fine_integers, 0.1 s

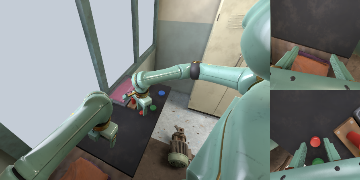R 503 -84 819, 0 0 -100, 99 -17 0, 44. L 458 182 908, 16 5 -99, -92 -35 -17, 80. Base. Camera 168 254 1377, 57 -50 -65, -69 -73 -4
50319,-8393,81857,-24004,-20195,-17,4354,45789,18177,90755,-24673,17113,-1488,8038,0,0,0

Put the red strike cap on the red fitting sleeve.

50365,-8389,80502,-24017,-20207,-43,4354,45778,18171,90749,-24676,17139,-1518,8039,9,5,-5
